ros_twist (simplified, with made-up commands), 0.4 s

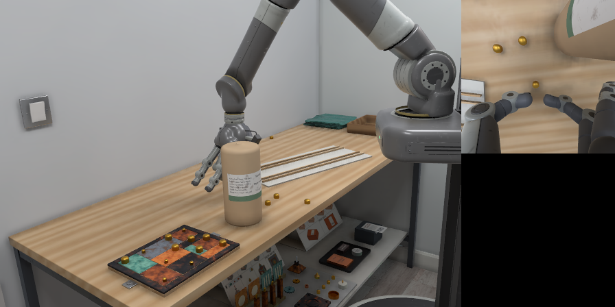R 567 -4 63, 3 4 -100, 60 80 5, 18, tips 0 -22 158, 30 121 160, 0 19 160, -30 125 157. Base. Camera 268 1203 510, 24 -93 -28, -97 -23 -5

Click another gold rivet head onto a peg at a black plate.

twist: {linear: {x: -0.002, y: -0.001, z: -0.075}, angular: {x: 0.00, y: 0.00, z: 0.00}}
gripper: {position: 0.018}
thumb: {thumb_x: 0.000, thumb_y: 0.000, thumb_z: 0.000}
index: {index_x: 0.000, index_y: -0.003, index_z: 0.003}
middle: {middle_x: 0.000, middle_y: 0.000, middle_z: 0.000}
ring: {ring_x: 0.000, ring_y: 0.000, ring_z: 0.000}
cmd_vel: {linear: {x: 0.000, y: 0.000}, angular: {z: 0.000}}
